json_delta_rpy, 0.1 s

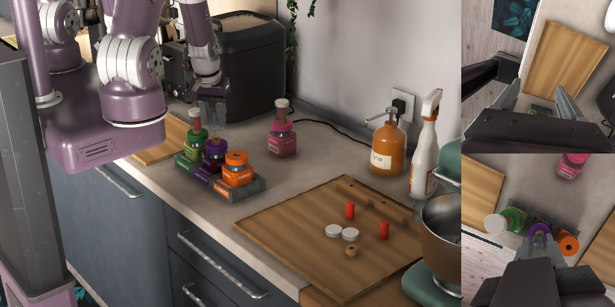R 409 55 178, 17 12 -98, 57 -82 0, 34. L 323 380 179, -1 -1 -100, 99 16 -1, 69. Base. Camera -495 -1311 914, 51 73 -46, 81 -59 -5

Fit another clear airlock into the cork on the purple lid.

{"right": {"position": {"x": 0.7, "y": -0.2, "z": -1.4}, "grip": 0.30}}
